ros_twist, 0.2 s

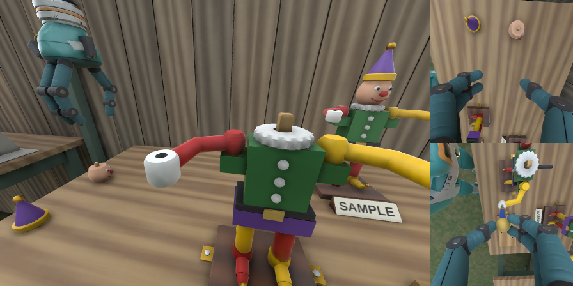R 312 -83 1125, -1 0 -100, 97 24 -1, 15, tips 0 -16 145, 12 17 146, -12 16 147. L 360 402 1001, 0 0 -100, 97 26 0, 60, tips 0 39 146, 12 -38 147, -12 -38 147. Base. Head 25 22. Camera 192 40 1057, 84 39 -38, 42 -91 0

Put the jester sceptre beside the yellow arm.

right_twist: {linear: {x: 0.000, y: 0.013, z: -0.019}, angular: {x: 0.00, y: 0.00, z: 0.00}}
right_gripper: {position: 0.001}
right_thumb: {thumb_x: 0.000, thumb_y: 0.000, thumb_z: 0.000}
right_index: {index_x: 0.000, index_y: 0.000, index_z: 0.000}
right_middle: {middle_x: 0.000, middle_y: 0.000, middle_z: 0.000}
left_twist: {linear: {x: 0.000, y: 0.000, z: 0.000}, angular: {x: 0.00, y: 0.00, z: 0.00}}
left_gripper: {position: 0.061}
left_thumb: {thumb_x: 0.000, thumb_y: 0.000, thumb_z: 0.000}
left_index: {index_x: 0.000, index_y: 0.000, index_z: 0.000}
left_middle: {middle_x: 0.000, middle_y: 0.000, middle_z: 0.000}
cmd_vel: {linear: {x: 0.000, y: 0.000}, angular: {z: 0.00}}
head: {pan: 0.00, tilt: 0.00}
